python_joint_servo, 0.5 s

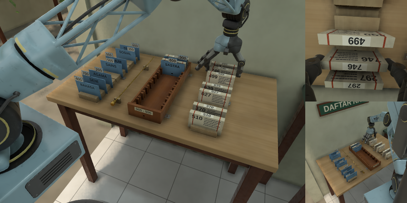R joints 28 61 19 61 -20 61 -106, 886 -278 77, 0 -1 -100, -14 99 0, 119, tips 0 -75 176, 30 112 167, 0 67 179, -30 116 164. Torso joints 496. Base. Camera -18 -456 613, 65 41 -64, 52 -85 -2
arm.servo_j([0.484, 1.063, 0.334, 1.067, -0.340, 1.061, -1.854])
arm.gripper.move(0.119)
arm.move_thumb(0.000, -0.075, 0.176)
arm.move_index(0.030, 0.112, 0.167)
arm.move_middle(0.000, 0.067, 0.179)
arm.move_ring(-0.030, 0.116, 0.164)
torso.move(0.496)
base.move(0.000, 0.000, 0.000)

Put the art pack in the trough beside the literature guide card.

arm.servo_j([0.477, 0.941, 0.351, 1.109, -0.318, 1.140, -1.837])
arm.gripper.move(0.104)
arm.move_thumb(0.000, -0.065, 0.178)
arm.move_index(0.030, 0.102, 0.173)
arm.move_middle(0.000, 0.051, 0.179)
arm.move_ring(-0.030, 0.100, 0.174)
